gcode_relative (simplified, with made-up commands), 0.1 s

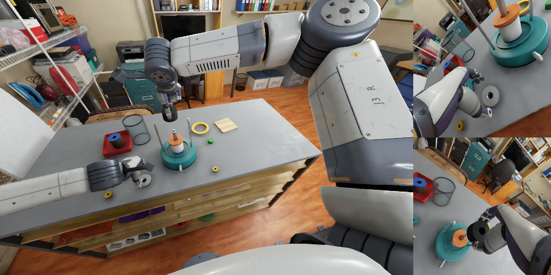R 585 2 272, 0 0 -100, 100 -3 0, 48, tips 15 14 124, 24 76 125, 6 77 125, -10 43 56, -22 41 51. L 478 165 51, 0 0 -100, -100 4 0, 75, tips 15 -2 124, 24 -92 126, 6 -92 125, -10 -40 66, -21 -39 60. Base. Camera 128 -21 567, 68 -18 -71, -26 -97 0

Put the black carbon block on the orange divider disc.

T1 G91 G1 X1.1 Y0.1 Z-9.1 A0.0 B0.0 C0.0 S33.6
T2 G91 G1 X0.2 Y0.0 Z-9.2 A0.0 B0.0 C0.0 S73.2
T2 M100 (thumb) -0.1 -2.9 0.0
T2 M100 (index) -0.1 1.5 0.1
T2 M100 (middle) 0.0 1.9 0.0
